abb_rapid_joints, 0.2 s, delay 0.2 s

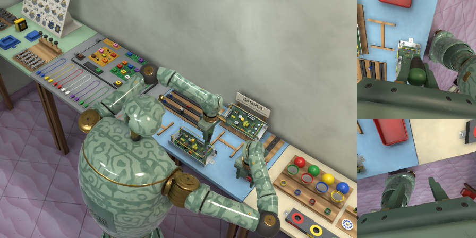R joints 77 77 -60 128 -132 122 -173, 384 -340 170, 1 0 -100, 0 -100 0, 58. L joints 124 -6 -106 81 145 -92 15, 441 -93 220, 0 -1 -100, -100 3 0, 29. Torso joints 279. Base. Camera -539 -695 1602, 52 41 -75, 64 -77 2
T_ROB_R: MoveAbsJ [76.5,76.6,-59.8,127.6,-132.1,122.3,-172.7], vmax, fine, tool0;
T_ROB_R: g_MoveTo 57.7;
T_ROB_L: MoveAbsJ [124.1,-5.6,-105.7,80.5,145.2,-92.3,15.2], vmax, fine, tool0;
T_ROB_L: g_MoveTo 28.9;
Set_torso [278.7];
Set_base [0.0,0.0,0.0];

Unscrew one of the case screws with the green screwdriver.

T_ROB_R: MoveAbsJ [76.7,76.6,-59.7,127.7,-132.0,122.4,-172.7], vmax, fine, tool0;
T_ROB_L: MoveAbsJ [128.3,-7.2,-110.5,80.7,148.6,-87.4,66.4], vmax, fine, tool0;
T_ROB_L: g_MoveTo 19.1;
Set_torso [277.8];
